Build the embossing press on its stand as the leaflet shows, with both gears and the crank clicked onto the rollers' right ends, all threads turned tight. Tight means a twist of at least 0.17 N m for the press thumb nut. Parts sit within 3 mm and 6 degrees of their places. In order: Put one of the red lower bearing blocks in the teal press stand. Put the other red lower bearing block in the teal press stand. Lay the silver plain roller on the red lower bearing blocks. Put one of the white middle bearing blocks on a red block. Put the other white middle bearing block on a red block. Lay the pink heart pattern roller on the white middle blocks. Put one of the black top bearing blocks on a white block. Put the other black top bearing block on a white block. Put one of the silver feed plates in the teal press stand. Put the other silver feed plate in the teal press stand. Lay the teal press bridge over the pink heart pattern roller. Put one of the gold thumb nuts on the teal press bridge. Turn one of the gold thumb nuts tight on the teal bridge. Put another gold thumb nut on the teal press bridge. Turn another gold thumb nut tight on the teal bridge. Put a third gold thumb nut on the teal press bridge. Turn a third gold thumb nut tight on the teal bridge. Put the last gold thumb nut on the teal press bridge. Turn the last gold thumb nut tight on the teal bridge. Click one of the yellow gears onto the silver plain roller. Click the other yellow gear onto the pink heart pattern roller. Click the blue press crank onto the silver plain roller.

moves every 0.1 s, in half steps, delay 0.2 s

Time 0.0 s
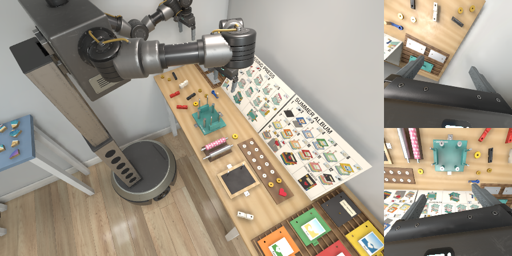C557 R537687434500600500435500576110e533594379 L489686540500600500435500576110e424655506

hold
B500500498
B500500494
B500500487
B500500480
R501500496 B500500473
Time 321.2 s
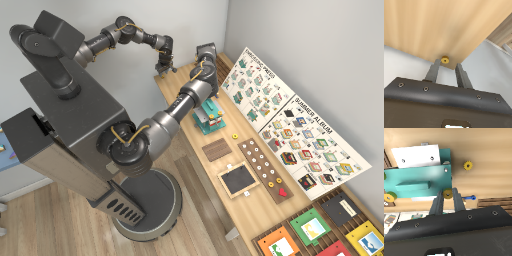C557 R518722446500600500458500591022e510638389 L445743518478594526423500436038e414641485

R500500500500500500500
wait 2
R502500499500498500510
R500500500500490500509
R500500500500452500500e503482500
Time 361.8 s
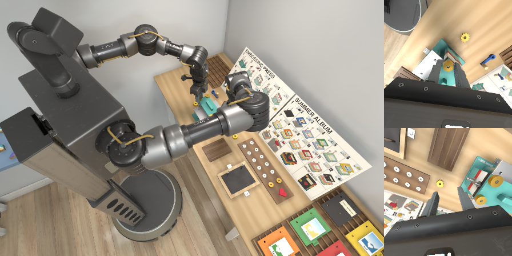C557 R546721398500600500412500547046e545625344 L506721441500600500525500597031e449632449

L500498500500382500500
L498500501500392500484e500498500
L500502500500432500500
L499500498500482500500
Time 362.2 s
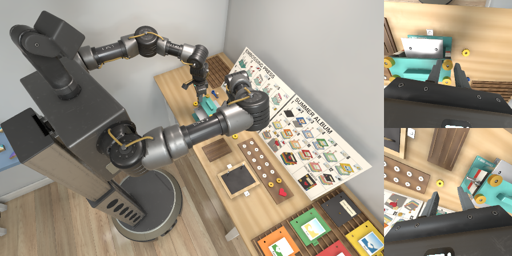C557 R545721398500600500412501547046e545625344 L506721441500600500456500590031e449633450

L500498500500544500500
L498498501500592500500e504472495
L498498501500618500500
L498498501500624500500
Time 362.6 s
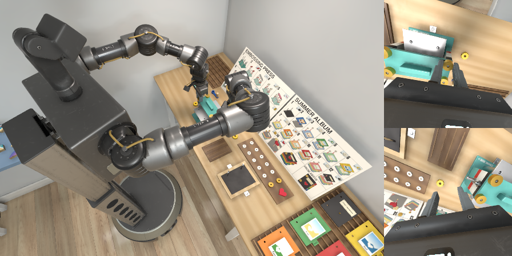C557 R546721398500600500412500547046e545625344 L506721441500600500485500599023e449630449

L498498501500626500500
L498498501500624500500e502482493
L498498501500624500500e502492496
L498498501500622500500e500498497
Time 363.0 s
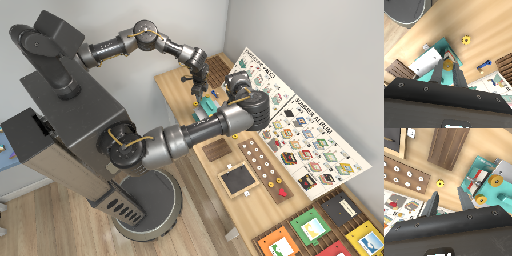C557 R546721398500600500412500547046e545624344 L506721441500600500567500574023e450625448

L498498501500622500500e499500498
L498498501502622499500e498500501
L498498501502624499500e500500500
Re500498500 L498498501500624500500e500498500
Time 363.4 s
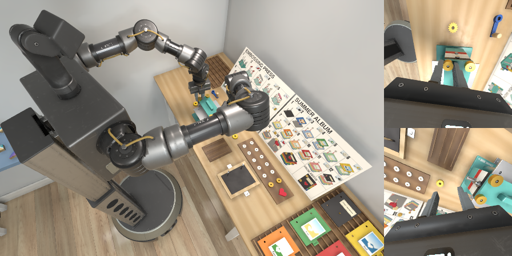C557 R546721398500600500412500547046e545624344 L506721441500600500600500507023e450625448

L498498501500624500500e499498498
L498498501500626500500e497498502
Re500494500 L498498501500624500500e498496501
L498498501500622500500e500496500
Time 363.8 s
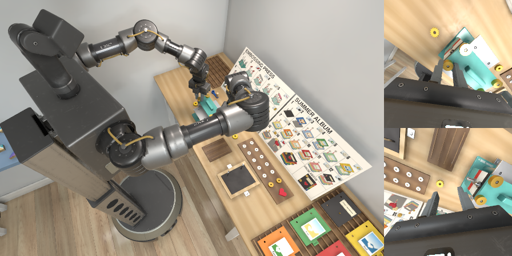C557 R546721398500600500412501547046e545625344 L506721441500600500569500427023e450625448

L498498501500624500500e500498500
L498498501500624500500e500500503
L498498501500626500500e500500503
L498498501500624500500e500500503
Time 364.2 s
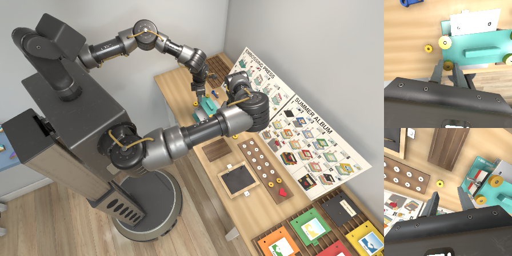C557 R546721398500600500412500547046e545625344 L506721441500600500489500401023e450625447

L498498501500622500500e498500501
Re500496500 L498498501500624500500e498500501
L498498501500624500500
L498498501500624500500
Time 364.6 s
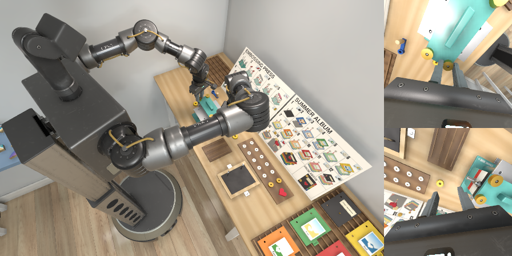C557 R546721398500600500412500547046e545625344 L506722441500600500416500445023e450625448

L498498501500626500500e504474489
L498498501500616500500
L498498501500574500500
L498498501502530499500
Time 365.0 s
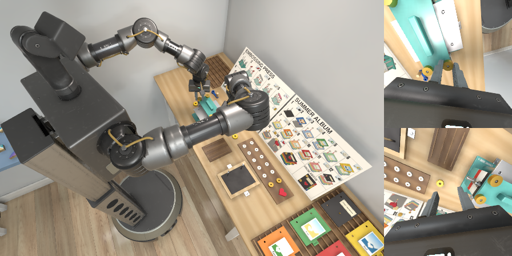C557 R546721398500600500412500547046e545623344 L506722441500600500404500528023e450621446

hold
hold
L498498501500498500510
L498498501500490500508
L498498501500454500500
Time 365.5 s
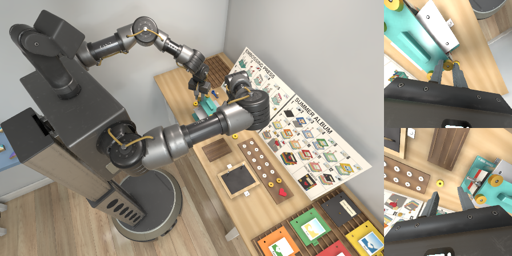C557 R546721398500600500412500547046e545624344 L506722441500600500409500540023e451620445

L499498498500412500500
L499500498500388500500
L500500500500384500500
L500500500500384500500
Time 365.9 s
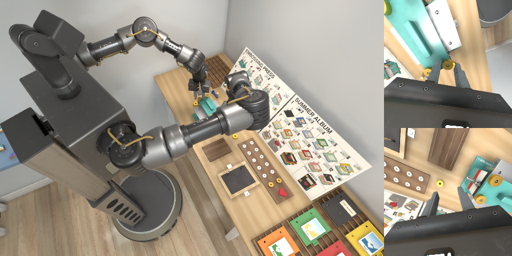C557 R545721398500600500412501547046e545624344 L506721441500600500401500489031e450623447

L500500500500384500500
L499502498500384500500
L500500500500384500500
L499500498500384500500
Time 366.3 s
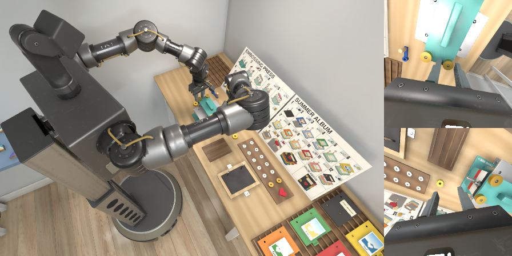C557 R546721398500600500412500547046e545624344 L506721441500600500432500426031e449629449

L500500500500382500500
L500500500500382500500e498502501
L500500500500382500500
L498498501500384500500e500490500
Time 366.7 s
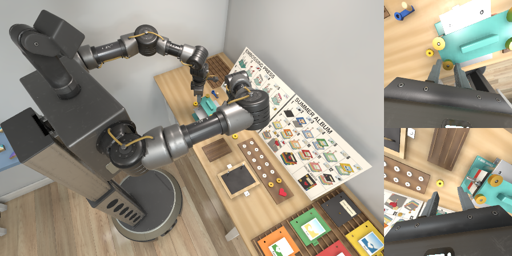C557 R546721398500600500412500547046e545624344 L506721441500600500508500400031e449633449

L500498500500382500500e500492500
L500500500500382500500e502494499
L499502498500382500500e500504500
L500494500500382500500
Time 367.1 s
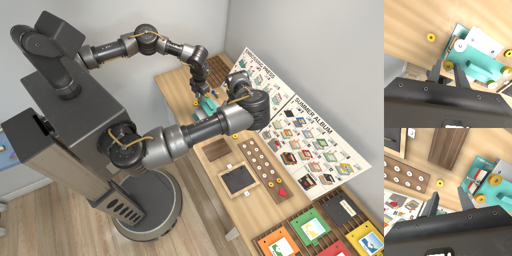C557 R545722398500600499412501547046e545625344 L506722441500600500585500447031e449632449

L497502500500384500500e500502500
L498502501500382500500e502498499
Re500504497 L500500500500384500500e502494499
L499502498500384500500
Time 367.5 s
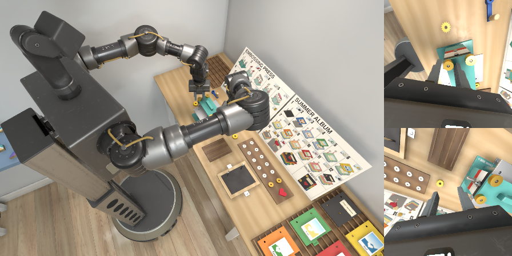C557 R546721398500600500412501547046e545623345 L506721441500600500599500517031e449632449

L500498500500384500500e500500500
L500498500500382500500e502494499
L499500498500392500483e500492497
L497502500500428500500
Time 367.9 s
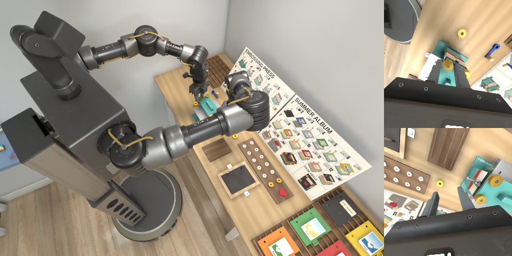C557 R546721398500600500412500547046e545623344 L506721441500600500554500584031e449632449

L501496502500480500500
L500500500500544500500
L500500500500592500500e502476496
L500500500500618500500
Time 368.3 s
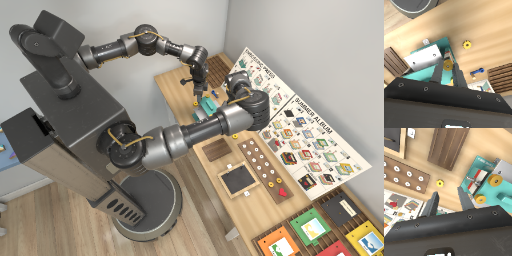C557 R546721398500600500412500547046e545624344 L506721441500600500520500598022e449631449

L500500500500622500500
L500500500500624500500
L500500500500624500500e502486493
L500500500500622500500e500496497
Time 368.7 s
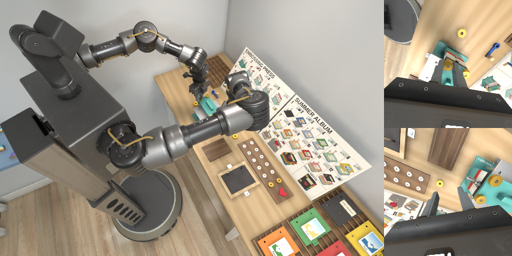C557 R546721398500600500412500547046e545624344 L506721441500600500585500553022e450626448

L499500498500622500500e500500500
L497500500500624500500e500500500
L497500500500622500500e500498500
L497500500500622500500e502500499
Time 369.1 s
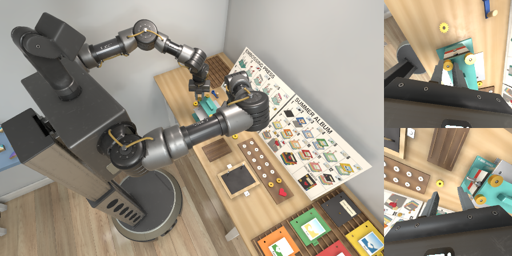C557 R546721398500600500412500547046e545624344 L506721441500600500595500469022e450625448

L497500500500622500500e500502500
L497500500500624500500e498502501
L497500500500624500500e498504501
L497500500500622500500e500502503
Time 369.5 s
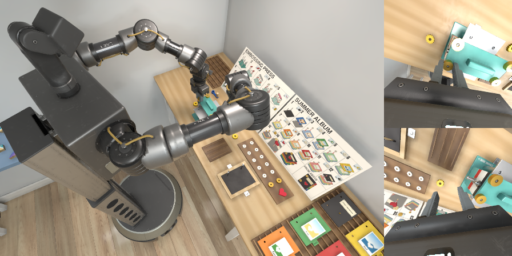C557 R546721398500600500412500547046e545624344 L506721441500600500537500407022e450625447

L497500500500624500500e498500501
L498500501500624500500e500500500
L497500502500616500500e500498500
L498500501500576500500
